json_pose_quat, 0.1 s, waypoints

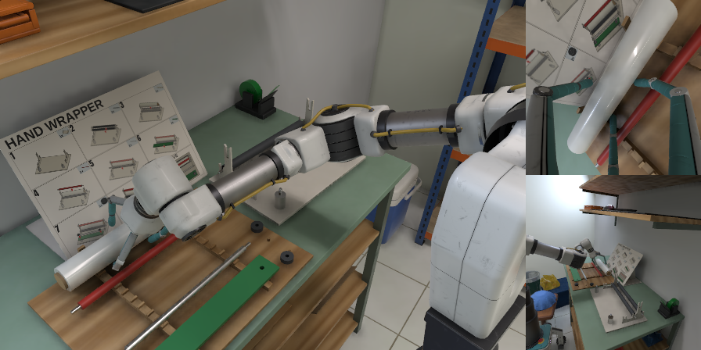R 626 249 887, 54 8 -84, -83 -12 -54, 92, tips 0 -52 199, 45 26 200, -45 26 199. Base. Camera -79 510 1616, 57 -54 -62, -68 -73 1
{"arm": {"position": [0.626, 0.249, 0.887], "rotation": [0.215, -0.724, 0.629, -0.186], "gripper": 0.092, "thumb": [0.000, -0.052, 0.199], "index": [0.045, 0.026, 0.200], "middle": [-0.045, 0.026, 0.199]}, "base": [0.000, 0.000, 0.000]}

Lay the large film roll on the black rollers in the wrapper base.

{"arm": {"position": [0.626, 0.250, 0.887], "rotation": [0.215, -0.721, 0.631, -0.187], "gripper": 0.067, "thumb": [0.000, -0.039, 0.199], "index": [0.035, 0.020, 0.200], "middle": [-0.034, 0.020, 0.199]}}
